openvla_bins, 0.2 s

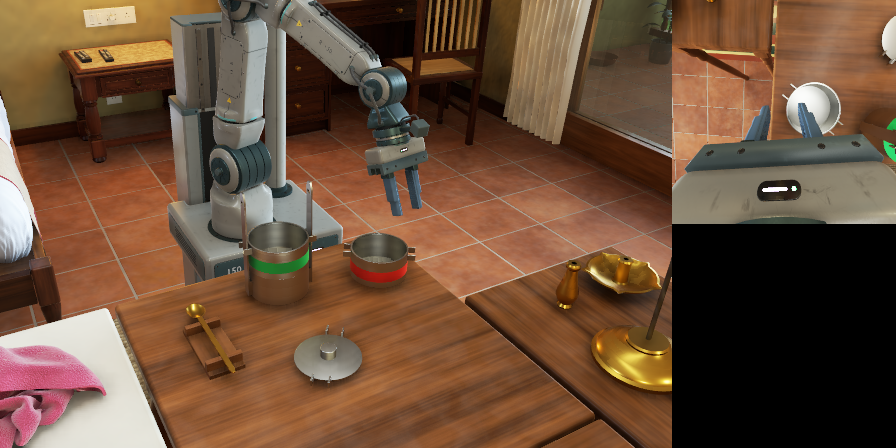R 133 -34 1262, 21 96 20, -79 29 -54, 40. Base. Camera 1530, 2 -87 -50

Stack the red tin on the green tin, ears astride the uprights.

127 144 137 127 128 129 92 128 128 128
